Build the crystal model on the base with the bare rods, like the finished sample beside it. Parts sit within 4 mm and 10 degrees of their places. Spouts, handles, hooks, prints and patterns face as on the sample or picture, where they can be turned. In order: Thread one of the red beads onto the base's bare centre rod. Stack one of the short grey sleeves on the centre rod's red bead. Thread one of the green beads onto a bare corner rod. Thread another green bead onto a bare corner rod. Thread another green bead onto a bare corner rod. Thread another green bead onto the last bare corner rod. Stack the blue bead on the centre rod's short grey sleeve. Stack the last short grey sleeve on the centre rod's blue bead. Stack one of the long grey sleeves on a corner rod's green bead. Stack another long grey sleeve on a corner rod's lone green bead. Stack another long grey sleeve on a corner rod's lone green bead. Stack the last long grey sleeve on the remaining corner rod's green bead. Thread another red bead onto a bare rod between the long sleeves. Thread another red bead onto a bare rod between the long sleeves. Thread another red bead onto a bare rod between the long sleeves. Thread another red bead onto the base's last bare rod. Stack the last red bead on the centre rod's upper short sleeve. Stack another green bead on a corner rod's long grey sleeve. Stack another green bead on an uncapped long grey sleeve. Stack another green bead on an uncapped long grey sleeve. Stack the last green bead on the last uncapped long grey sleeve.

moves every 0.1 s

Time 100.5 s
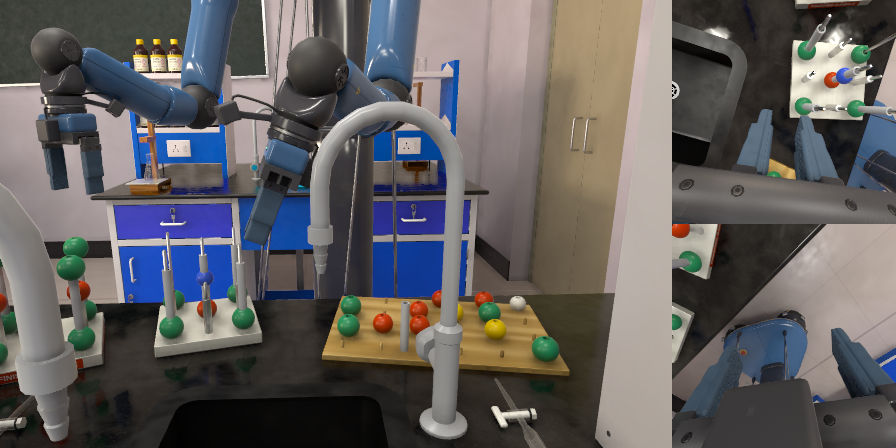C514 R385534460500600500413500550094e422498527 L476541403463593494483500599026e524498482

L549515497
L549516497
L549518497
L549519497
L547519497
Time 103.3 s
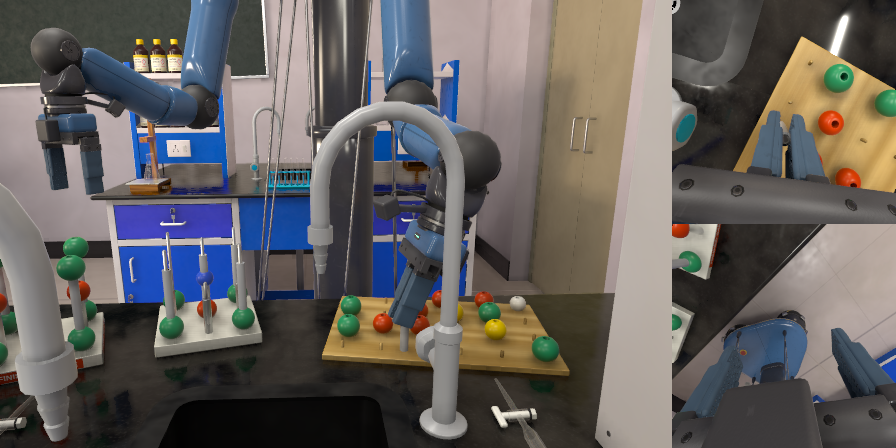C514 R385534460500600500413500550094e422498527 L522570400463593494483500599011e535499482

L500499500500500500497
L500493500
L499484501
L493473503
L484465505
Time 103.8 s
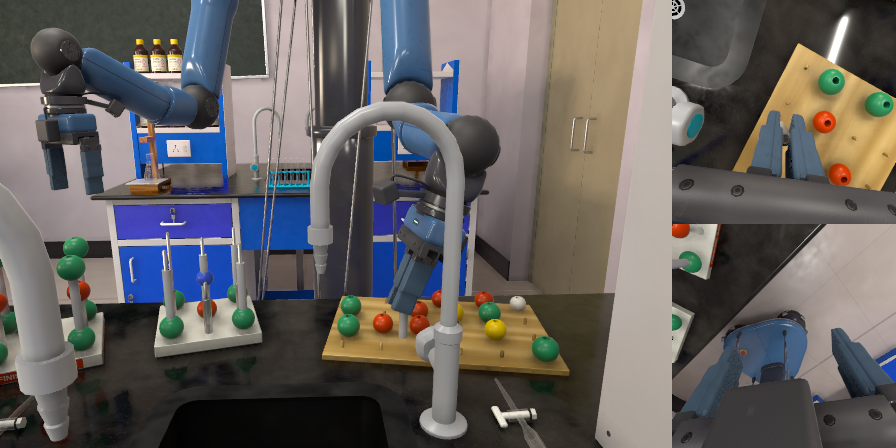C514 R385534460500600500413500550094e422498527 L521563401463593494483500599011e535499484

L472463509
L463466513
L457469514
L454472515
L453474515
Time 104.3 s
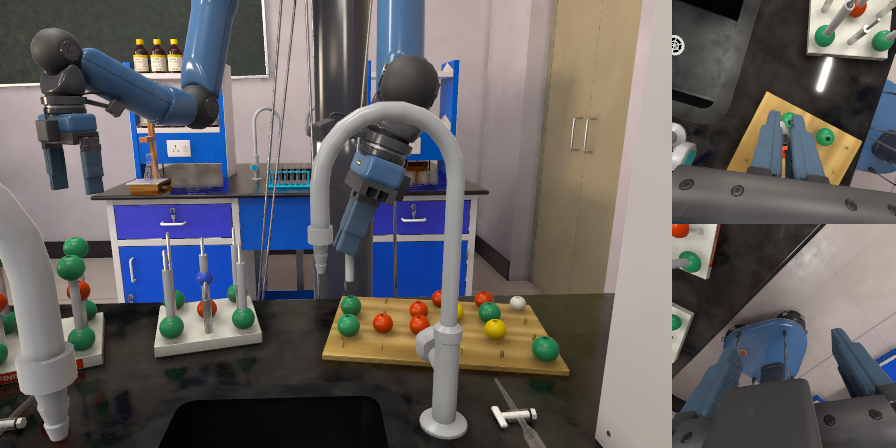C514 R385534460500600500413500550094e422498527 L501545407464593493483500599011e531500490

L453477516
L453479516
L452480516
L451481516
L450482516
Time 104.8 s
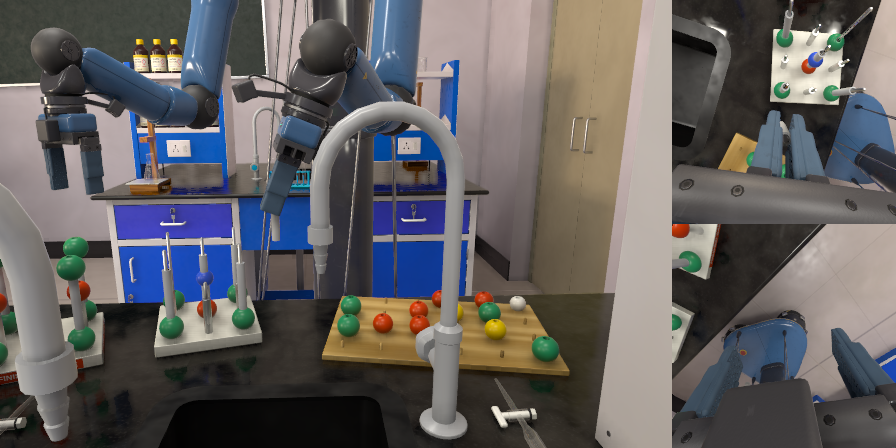C514 R385534460500600500413500550094e422498527 L474533416464593493483500599011e526500491

L450483516
L450485516
L449487517
L450489517
L452493516
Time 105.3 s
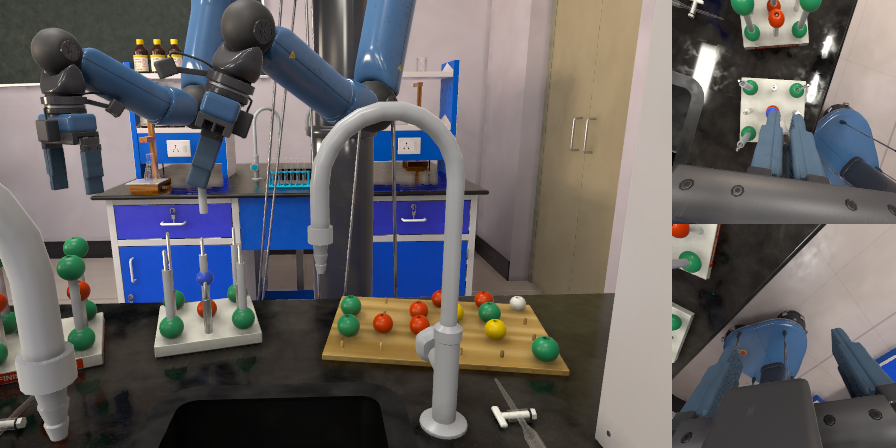C514 R385534460500600500413500550094e422498527 L449526425463593494483500599011e516498486

L458498514
L472503510
L486507505
L495505502
hold
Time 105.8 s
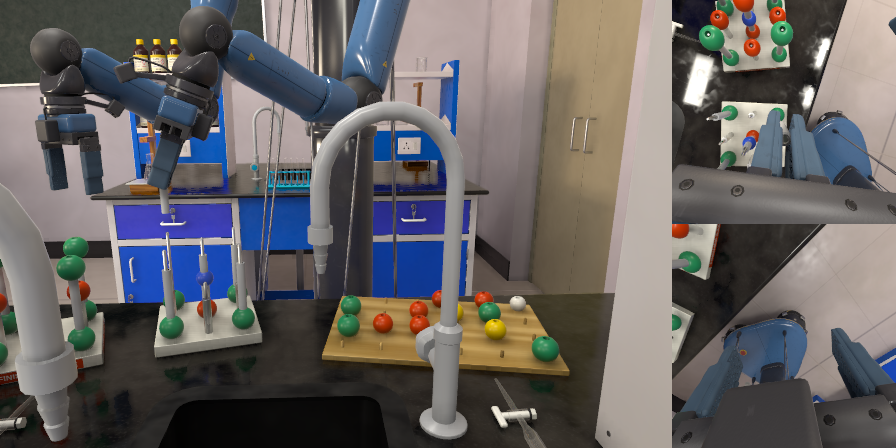C514 R385534460500600500413500550094e422498527 L432527430463593494483500599011e510497485

hold
hold
L500507499
L500513499
L500516499
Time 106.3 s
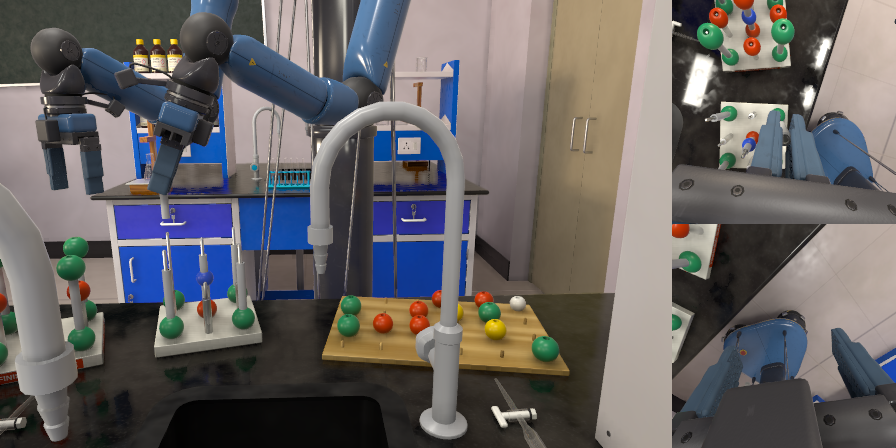C514 R385534460500600500413500550094e422498527 L432530430463593494483500599011e511497486

L500516499
L501514500
L501511501
L500515500
L500523500
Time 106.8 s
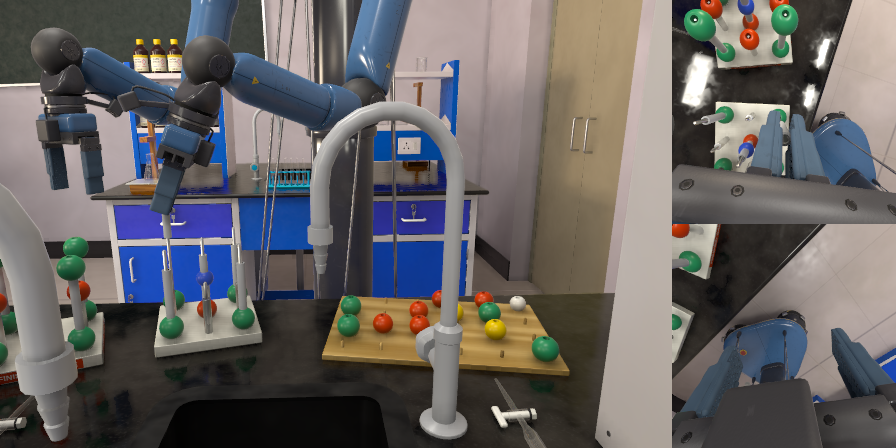C514 R385534460500600500413500550094e422498527 L432538430463593494483500599011e512497487

L500530500
L500536500
L500536500499500500500
L501531500
L501521500
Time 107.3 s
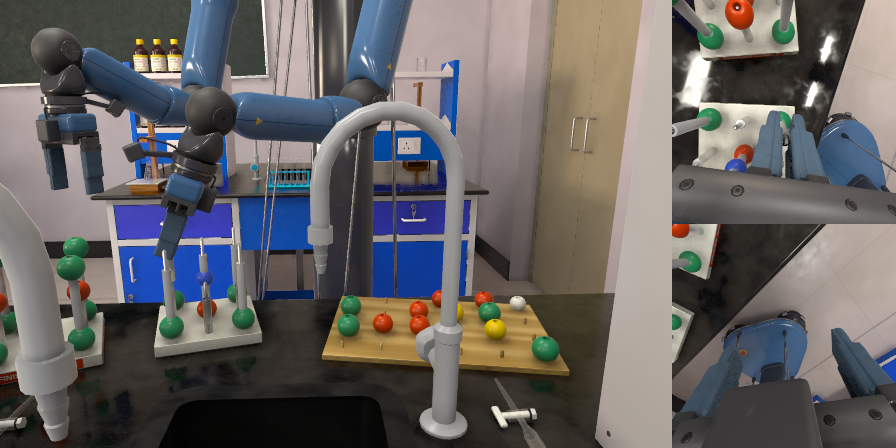C514 R385534460500600500413500550094e422498527 L432556430463593493483500599011e513498488

L500512499500500500510
L500505499500500500509
hold
L501501500
L500500500
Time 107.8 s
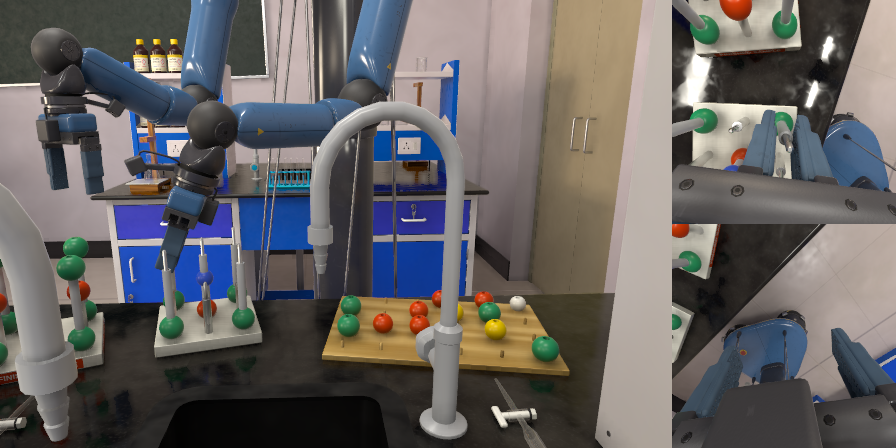C514 R385534460500600500413500550094e422498527 L433560430463593493483500599020e513498487

hold
hold
hold
hold
hold
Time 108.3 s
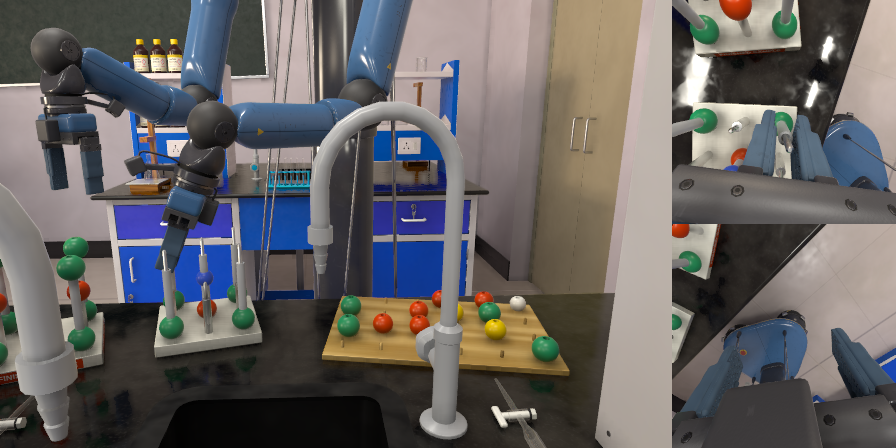C514 R385534460500600500413500550094e422498527 L432560430463593493483500599020e513498487

L500493500
L500484500
L502472500
L506463501
L514464501
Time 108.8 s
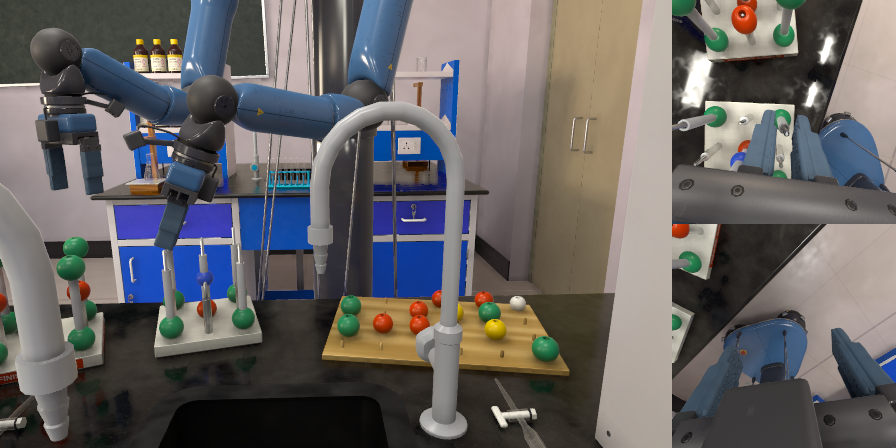C514 R385534460500600500413500550094e422498527 L434548430463593493483500599020e514498488

L524472502
L537483503
L547493503500500500525
L551502503
L552509504
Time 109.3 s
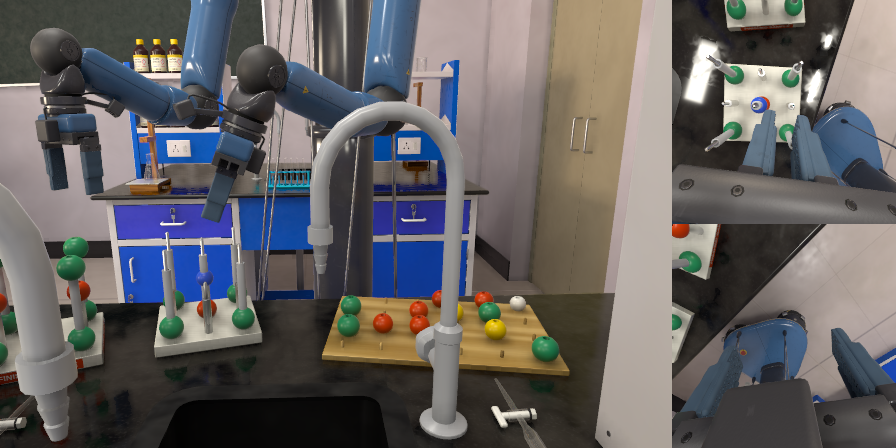C514 R385534460500600500413500550094e422498527 L454540431463593493483501599024e525501496

L552513504
L551514504
L550516503
L550517503
L551518503
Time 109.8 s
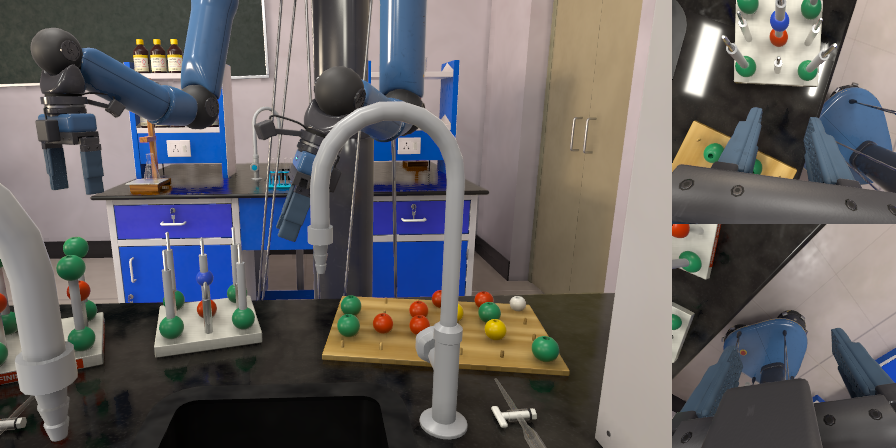C514 R385534460500600500413500550094e422498527 L483548433463593493483500599045e535502511

L550517503
L550518504
L550518504
L551518503
L551518503
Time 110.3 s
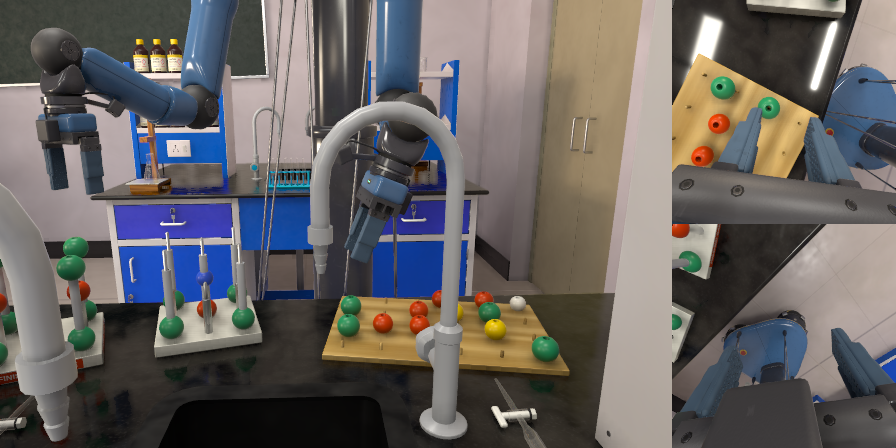C514 R385534460500600500413500550094e422498527 L511558435462592493483500599045e533501519

L551518503
L550517503
L548516502
L544514502
L533510502
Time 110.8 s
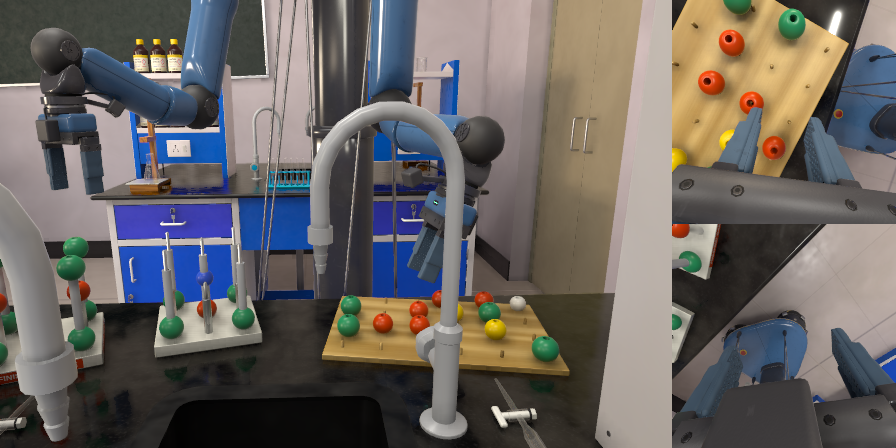C514 R385534460500600500413500550094e422498527 L537566437462592493483501599045e529501514

L520506501
L510503499
L503501500
hold
hold
